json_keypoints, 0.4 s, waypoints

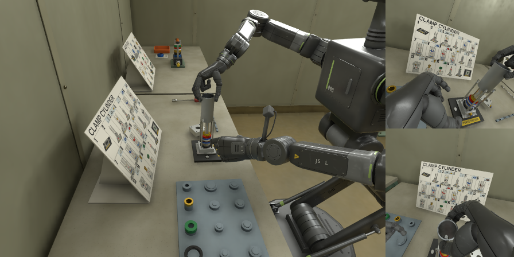R 548 -37 233, 5 53 -85, 100 -10 0, 40, tips 14 17 124, 24 72 126, 6 72 126, -11 43 56, -22 42 50. L 508 114 145, 0 -85 -53, -100 0 0, 39, tips 15 -9 124, 15 -84 125, 7 -43 74, -10 -40 66, -22 -39 59. Base. Camera 682 778 614, -9 -85 -53, -100 9 2
{"right": {"points": [541.8, -100.0, 335.2, 518.0, -34.0, 233.3, 577.5, -39.8, 233.3], "thumb": [14.5, 17.2, 124.4], "index": [23.8, 71.5, 125.7], "middle": [5.9, 72.3, 125.6], "ring": [-10.5, 42.6, 56.2], "little": [-21.8, 41.6, 50.5]}, "left": {"points": [508.1, 216.0, 207.9, 478.0, 114.1, 144.7, 537.2, 113.9, 144.5], "thumb": [15.0, -9.4, 124.3], "index": [14.9, -84.1, 125.4], "middle": [6.6, -43.2, 73.8], "ring": [-10.3, -40.0, 65.9], "little": [-21.7, -39.2, 59.3]}, "base": [0.0, 0.0, 0.000]}

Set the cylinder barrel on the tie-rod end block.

{"right": {"points": [541.7, -99.8, 280.5, 525.2, -34.6, 178.5, 570.1, -38.9, 178.5], "thumb": [15.8, 40.2, 119.5], "index": [22.0, 60.1, 122.5], "middle": [5.7, 59.9, 121.7], "ring": [-10.8, 42.9, 56.1], "little": [-21.4, 41.6, 50.4]}, "left": {"points": [507.9, 216.1, 208.0, 478.0, 114.3, 144.7, 537.0, 114.1, 144.5], "thumb": [14.9, -10.0, 124.3], "index": [14.9, -84.3, 125.4], "ring": [-10.4, -40.0, 66.0], "little": [-21.4, -39.1, 59.3]}, "base": [0.1, -0.1, 0.000]}
